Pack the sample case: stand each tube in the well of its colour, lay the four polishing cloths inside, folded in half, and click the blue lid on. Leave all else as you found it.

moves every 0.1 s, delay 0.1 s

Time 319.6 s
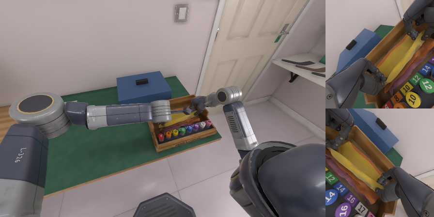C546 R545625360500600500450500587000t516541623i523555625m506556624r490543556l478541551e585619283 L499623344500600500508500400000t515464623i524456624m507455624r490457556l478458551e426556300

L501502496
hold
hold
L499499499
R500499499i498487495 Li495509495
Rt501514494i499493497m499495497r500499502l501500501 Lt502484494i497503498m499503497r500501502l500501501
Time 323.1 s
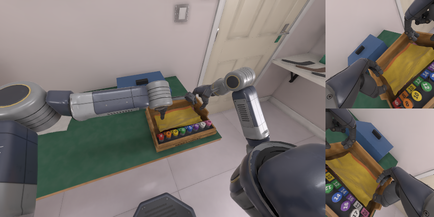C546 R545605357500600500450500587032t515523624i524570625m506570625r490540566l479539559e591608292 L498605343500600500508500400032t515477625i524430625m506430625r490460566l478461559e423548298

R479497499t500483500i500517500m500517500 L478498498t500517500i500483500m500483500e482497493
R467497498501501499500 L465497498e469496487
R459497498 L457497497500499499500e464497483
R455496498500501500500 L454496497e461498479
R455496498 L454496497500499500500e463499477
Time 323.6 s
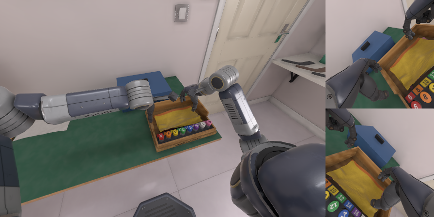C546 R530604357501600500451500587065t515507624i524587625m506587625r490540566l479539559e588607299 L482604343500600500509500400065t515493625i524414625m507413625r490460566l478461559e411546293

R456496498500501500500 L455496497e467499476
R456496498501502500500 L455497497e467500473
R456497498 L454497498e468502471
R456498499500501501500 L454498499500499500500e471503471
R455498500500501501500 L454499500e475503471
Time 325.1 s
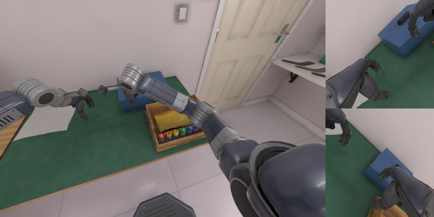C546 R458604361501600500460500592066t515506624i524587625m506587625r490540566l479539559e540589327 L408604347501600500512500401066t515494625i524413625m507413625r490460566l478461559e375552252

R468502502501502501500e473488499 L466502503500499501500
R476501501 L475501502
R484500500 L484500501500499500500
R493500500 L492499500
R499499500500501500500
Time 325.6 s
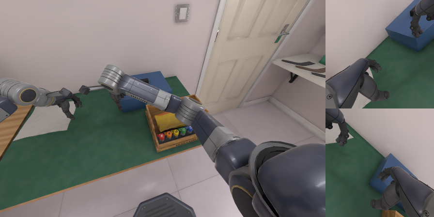C546 R443605363500600500462500593066t515506624i524587625m506587625r490540566l479539559e526584327 L394605349501600500514500401066t515494625i524413625m507413625r490460566l478461559e373556248

hold
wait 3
R502500500 L502499500
R503500500 L503499500
R503500500 L503499500
hold
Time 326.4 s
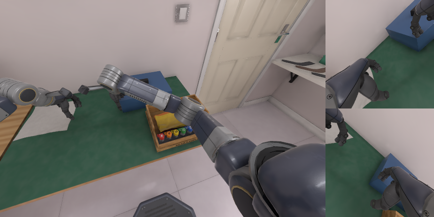C546 R444605363501600500463500593066t515506624i524587625m506587625r490540566l479539559e526584327 L393605349500600500514500401066t515494625i524413625m507413625r490460566l478461559e373556248

hold
hold
B501504500
B502512500
B503523500
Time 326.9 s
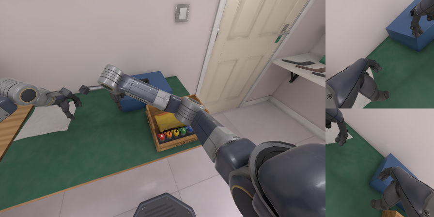C546 R443605363500600500463500593066t515506624i524587625m506587625r490540566l479539559e526584327 L393605349500600500514500401066t515494625i524413625m507413625r490460566l478461559e373556248

B504533500
B506542500
B507549500
B508555500
B509560500
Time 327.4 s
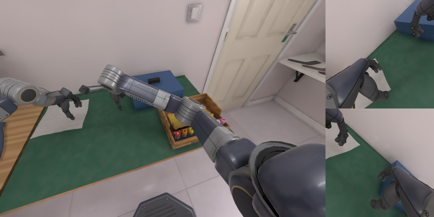C546 R443605363500600500463500593066t515506624i524587625m506587625r490540566l479539559e525584327 L393605349500600500514500401066t515494625i524413625m507413625r490460566l478461559e373556248

B509562500
B509563499
B509562499
B508559500
B507555501
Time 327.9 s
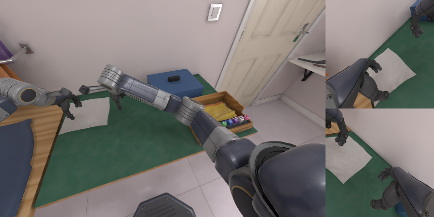C546 R444605363501600500463500593066t515506624i524587625m506587625r490540566l479539559e526584327 L394605349500600500514500401066t515494625i524413625m507413625r490460566l478461559e373556248

B507549500
B506541500
B505533500
B503523500
B502513500
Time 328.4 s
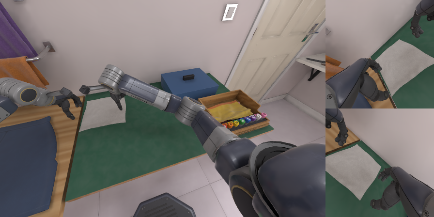C546 R444605363501600500463500593066t515506624i524587625m506587625r490540566l479539559e528584327 L394605349501600500514500401066t515494625i524413625m507413625r490460566l478461559e375556248

hold
hold
hold
hold
hold
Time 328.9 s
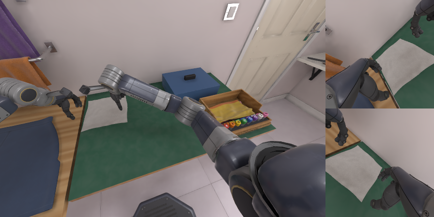C546 R444605363500600500463500593066t515506624i524587625m506587625r490540566l479539559e526584327 L394605349500600500514500401066t515494625i524413625m507413625r490460566l478461559e373556248

hold
hold
hold
R500504504 L500503504
R498509509 L498509510
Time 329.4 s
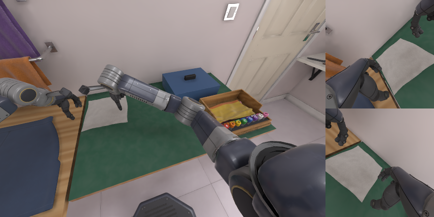C546 R444605363501600500463500593066t515506624i524587625m506587625r490540566l479539559e526584327 L394605349500600500514500401066t515494625i524413625m507413625r490460566l478461559e373556248

R496515515 L496515516
R496518519 L495518520
R496520521 L496519522
R495520521 L496519522501501501500
R495519520501501501500 L495519522e509510519
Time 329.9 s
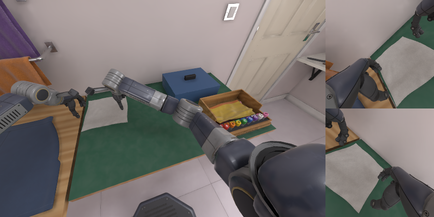C546 R441614372501600500463500593066t515506624i524587625m506587625r490540566l479539559e524585326 L391614358501600499514499401066t515494625i524413625m507413625r490460566l478461559e376562256

R495519520e492499497 L495520521
R495521519 L496520520
R496522517 L496522518
R498523511500500501500 L497523512
R499520507 L499521507
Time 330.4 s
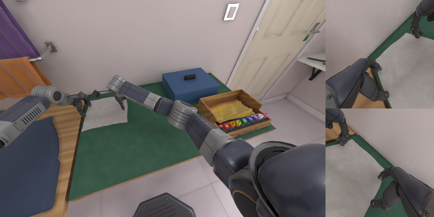C546 R438627383501600500464500593066t515506624i524587625m506587625r490540566l479539559e519585324 L388627370500600500513500401066t515494625i524413625m507413625r490460566l478461559e381568266

R500516503 L500516504
R501512501 L500511502
L501505500
R501501500
hold
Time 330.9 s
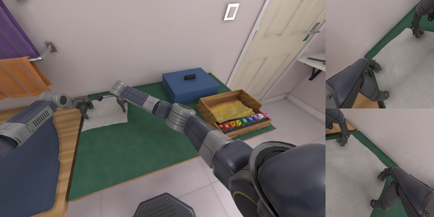C546 R438634385500600500464500593066t515506624i524587625m506587625r490540566l479539559e517587322 L388634372500600500513500401066t515494625i524413625m507413625r490460566l478461559e384573268

hold
hold
hold
R501498499
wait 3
R501500499
R501501499 L501501499
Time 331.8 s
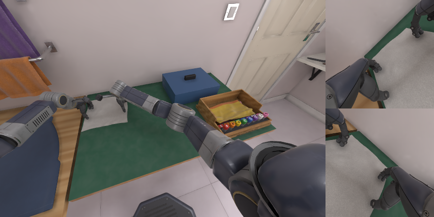C546 R437634385500600500464500593066t515506624i524587625m506587625r490540566l479539559e517587322 L388634372500600500513500401066t515494625i524413625m507413625r490460566l478461559e384573268

R501503499 L501502499
R501503499 L501503499
R501503499 L501502500
R502504499 L501502499
R502505499 L501503499
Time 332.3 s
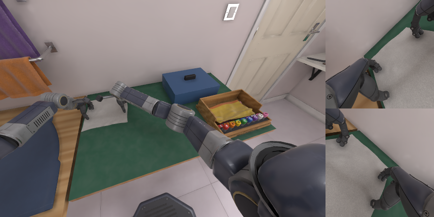C546 R437635385500600501464499593066t515506624i524587625m506587625r490540566l479539559e517588322 L387635373500600500513500401066t515494625i524413625m507413625r490460566l478461559e384573269

R502506499 Lm500500501
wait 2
Rm500500501
hold
Lm499499500
Lt499499499
hold
R501506500t500509500i500491500m500492500 L501503500500500500500t500492500i500509500m500508500
R501506501t500513500i500487500m500488500 L500503501t500486500i500512500m500512500
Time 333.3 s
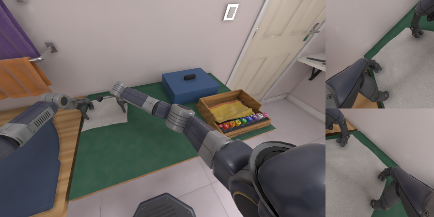C546 R437635386500600501464499593066t515506624i524587625m506587625r490540566l479539559e516588322 L387635373500600501513501401066t515494624i524413625m506413625r490460566l478461559e384574269

R501506502t500502500i500488500m500488500 L500503502i500512500
R501506502t500502500i499500500m500499500 L500503503t501500500m500512500
R501506502t501514500i499497500m500495499r500500499l500500499 L500504503t501503500i500505500m500505500
R501506502t502527497i499492499m500491498r500500497l500500497 L501504502i500505500m500505500
R500506503t503535494i499487497m500488497 L501504502m500505500
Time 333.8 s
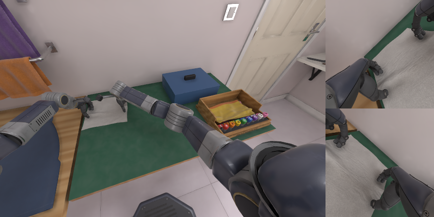C546 R436635387500600501464499593057t514506624i523576625m506580625r490540566l479539559e515587322 L387635375500600501513501401049t515490624i524428625m506425625r490460566l478461559e385574271

R500506504t503534493i499488497m500489497r500500497l501501497 L501504502m500505500
R500505505t503528493i499490498m500490498r500500497 L501504503t501487500i499504499m500504499r500500499
R500503504t502516496i500491499m500491499r500500497l501501498 L501503503t502474497i499508498m500508497r500500497l501500498
R501503503t500505500r500500497l500500498 L500503502t503464494i498512497m500511496
R501503502t499498502i500496501m500497501r500500497l500500498 L500503503t503467493i499511497m500510497r500500497l501499497
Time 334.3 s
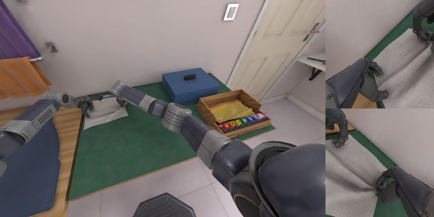C546 R436635388500600500464499593003t517543618i522559622m506563622r491540561l479540555e513585321 L387635376500600500513500401041t514489624i523434624m506432624r490460565l479461559e386574272

R501503502t499496502i500498501m500499501l500500498 Lt502481495i499510498m500509498r500500497
Rt499495502m500499501r499501498l500501498 Lt500498500i500505500m500504501r500500497l500500498
Rt499494503i501501501m500500501 Lt499505503i500502501m500501502r500500497l500500498
Rt499494503m500501502r500502500 Lt499506503m500500502r500500497l500500498
Rt499495503i501503502l500500501 Lt499506503i501502501m500500502l500499498
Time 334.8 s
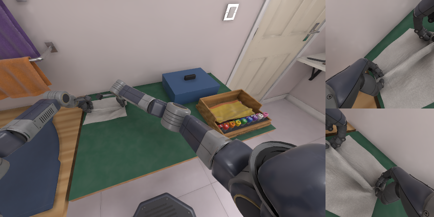C546 R435635389499600501464499593005t516538621i522555623m506561623r490541557l479541552e512585321 L387635377500600501513501401001t517460620i522445623m506443622r490460560l479460555e387574273

Rt499495502i501502502r500501502l500499502 Lt499504502m500501501r500499498l500499498
Rm500501501r500500503l500499503 L502502499t499504501
Rr500499503l501499503 Li500502501m500501501r499498500l500500501
Rt499498501i500500501m500499500r500499503l501499503 Lt500501500m500501500r499499502l500501502
Rt500506498i499496499m500496499 Lt501492498i499505499m500505499
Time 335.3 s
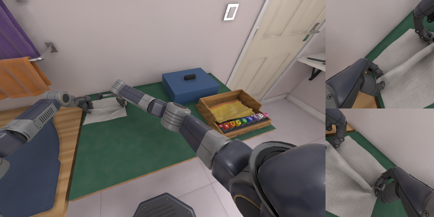C546 R435635389499600501464499593006t516537623i523555624m506560624r490541560l479540555e512585321 L387635377500600501513501401006t516466623i523447624m506444624r490459558l478459552e387574273

R502505499t501516494i498492497m500491497r500500499l500501499 Lt502481494i498510496m499510496r500500501
R502505500t502522491i498489495m500489495r500500497l500500498 Lt502478492i497513495m499511495r500499498l501499499
Ri498489495l500500498 Lt502480492m499509496l501499498
Rt502522491m499492496r500500497l500501498 Lt502480491i497514494m500509495r500499498
Ri498488495l500501498 Lt502479491i498515493m500509495r500499498l500499498
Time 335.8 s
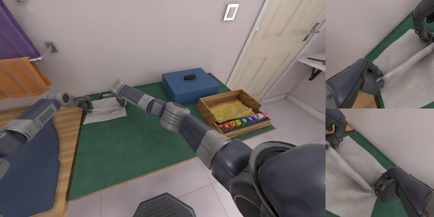C546 R435635390499600501464499593001t516538622i523554624m507555623r490541560l479540555e511584321 L387635377500600501513501401000t516461622i522448625m506450623r490458559l478459553e387574273

Rr500501498l500501498 Lm499510495
Rt502522490i498487495m500491496l500501498 Li496515494
Rr499501499 Lt502479491i493511496
Rr499501499
Rt502523490i497487495m499491496 Lt503478491i494512495
